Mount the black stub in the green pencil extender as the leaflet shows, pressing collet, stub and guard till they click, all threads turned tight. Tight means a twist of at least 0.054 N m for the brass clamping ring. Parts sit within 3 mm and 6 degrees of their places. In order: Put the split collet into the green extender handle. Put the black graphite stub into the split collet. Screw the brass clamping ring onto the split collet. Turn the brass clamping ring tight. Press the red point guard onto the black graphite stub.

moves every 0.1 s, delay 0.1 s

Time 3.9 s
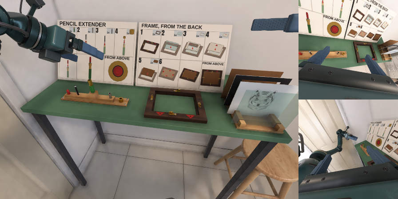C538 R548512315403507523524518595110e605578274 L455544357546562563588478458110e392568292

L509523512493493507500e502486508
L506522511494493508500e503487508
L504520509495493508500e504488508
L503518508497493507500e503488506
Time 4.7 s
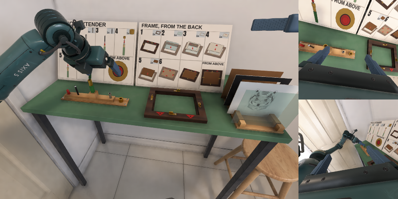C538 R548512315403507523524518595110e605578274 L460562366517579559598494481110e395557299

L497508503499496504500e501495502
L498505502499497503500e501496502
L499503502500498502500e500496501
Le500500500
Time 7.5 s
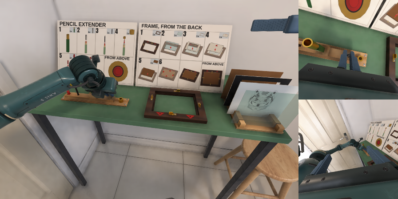C538 R548513315403507523524518595110e605578274 L459589372508580559599501486010e395564297

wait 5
L499500499
hold
hold
L499499500
L499496500
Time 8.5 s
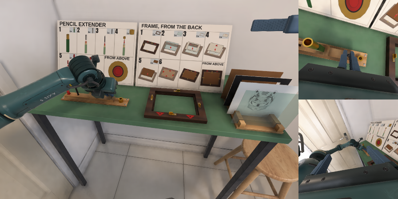C538 R548513315403507523524518595110e605578274 L459589372508580560599501486009e395564297

L499492500
L499487500
L498482500500500500500
L494476499
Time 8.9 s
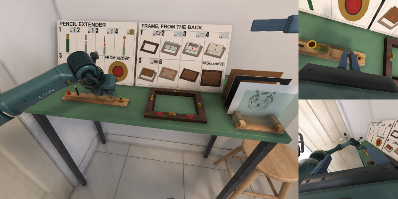C538 R548512315403507523524518595110e605578274 L459585372508580559599500486009e395563297

L490470498
L483466497
L476466497
L472471496
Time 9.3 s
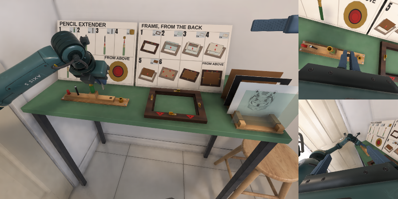C538 R548513315403507523524518595110e605578274 L453572371508580559599501486009e393558297

L469476495500501500500
L473484496
L480492497
L489498499
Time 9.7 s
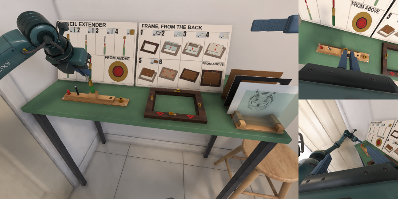C538 R548512315403507523524518595110e605578274 L441563369508580559599501485009e387553292

L495500500
hold
hold
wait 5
L501500505500499499500
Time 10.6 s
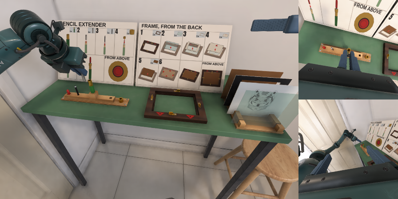C538 R548513315403507523524518595110e605578274 L439562369508580559599501485009e385552290

L503501511
L504502513
L504502512
L502503508
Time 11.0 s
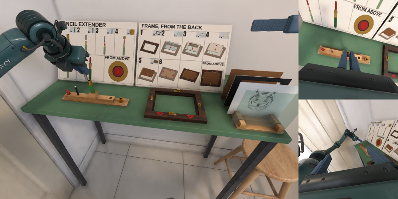C538 R548513315403507523524518595110e605578274 L440563373508580559599500486009e388553293

L501504503
L500505501
L500506500
L500506500
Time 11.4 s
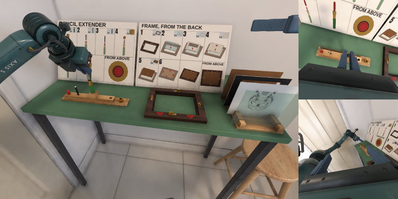C538 R548513315403507523524518595110e605578274 L441564375508580559599500486009e389554294

L500505500
hold
hold
hold
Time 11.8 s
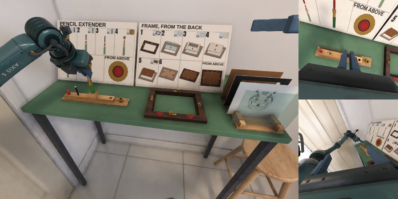C538 R548513315403507523524518595110e605578274 L441567375508580559599500486009e388554293

L500506500
L500512500
L500513500
L500510500
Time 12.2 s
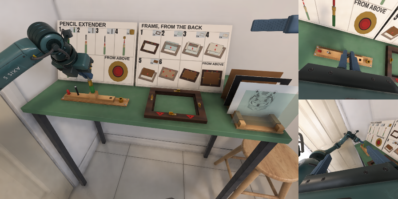C538 R548513315403507523524518595110e605578274 L441570375508580559599500486009e388555292

L500511499
L500514500
L499515500
hold
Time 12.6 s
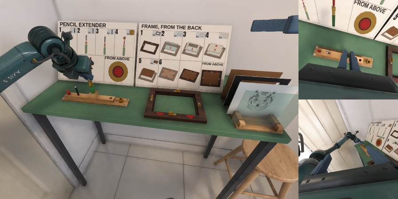C538 R548513315403507523524518595110e605578274 L441570375509579561599500486009e387556292

hold
hold
L500508501
L500501501
L500497501
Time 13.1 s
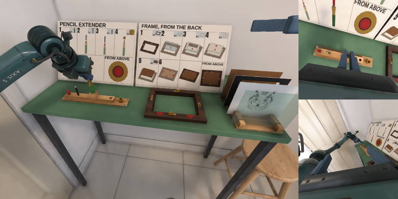C538 R548513315403507523524518595110e605578274 L441570375508579560599500486009e387556292

L500493500
L500493500
hold
hold
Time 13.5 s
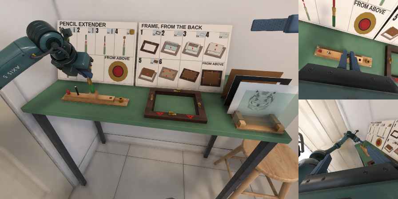C538 R548512315403507523524518595110e605578274 L441568375508580559599500486009e388555293

hold
L500504500
L500507500500500500517
L500506500
hold
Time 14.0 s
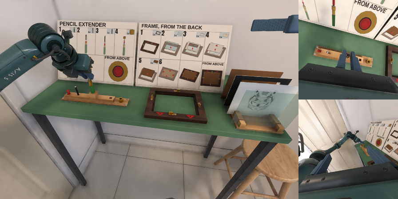C538 R548512315403507523524518595110e605578274 L441570375508580559599500486019e388556292

hold
L499498500
L499489500
L496480500e499488502
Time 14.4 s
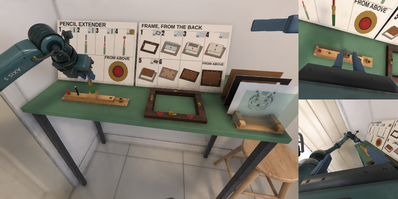C538 R548513315403507523524518595110e605578274 L441569375508580559599500486026e388556292

L483485502501500500500e493489495
L468499505501500500503e487497486
L464516505
L467526504
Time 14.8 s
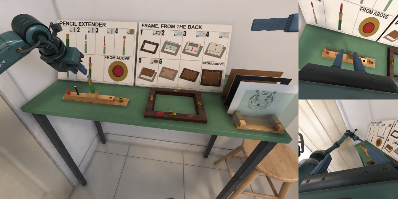C538 R548512315403507523524518595110e605578274 L431566376508580560599500486029e385552290

L477526503
L487520502
L494512501
L497505501
